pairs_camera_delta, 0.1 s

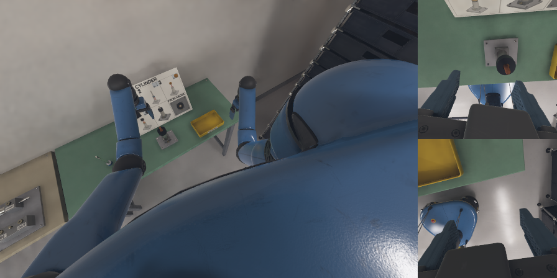R 180 -156 881, 0 44 90, 86 -46 22, 94. L -336 -108 753, 0 44 90, 95 -29 14, 80. Base. Camera 1750, 0 -44 -90

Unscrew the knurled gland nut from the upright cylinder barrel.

R: position x=-2 y=-1 z=+1 rotation rx=+0.0 ry=+0.1 rz=-0.1 | L: position x=+15 y=+8 z=+17 rotation rx=+0.0 ry=+3.5 rz=+7.2
